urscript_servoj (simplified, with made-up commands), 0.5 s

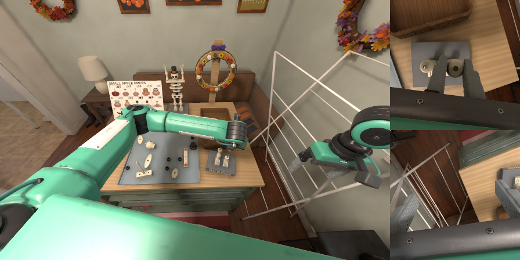R joints -23 123 19 136 107 -63 54, 389 -324 345, 0 0 -100, 0 100 0, 110. L joints 74 10 -90 103 -134 85 79, 554 -94 219, 46 -12 -88, -26 -97 -1, 22. Torso joints 730. Base. Head 11 47. Camera 133 13 747, 67 13 -73, 19 -98 0
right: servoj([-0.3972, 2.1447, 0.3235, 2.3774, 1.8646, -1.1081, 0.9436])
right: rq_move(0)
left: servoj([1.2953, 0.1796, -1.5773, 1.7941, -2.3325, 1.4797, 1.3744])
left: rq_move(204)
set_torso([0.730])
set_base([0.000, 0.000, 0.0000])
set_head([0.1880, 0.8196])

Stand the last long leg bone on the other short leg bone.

right: servoj([-0.3981, 2.1450, 0.3240, 2.3765, 1.8648, -1.1079, 0.9433])
left: servoj([1.2598, 0.1780, -1.6041, 1.7717, -2.3740, 1.4477, 1.3776])
left: rq_move(230)
set_base([0.000, 0.000, 0.0001])
set_head([0.1865, 0.8197])
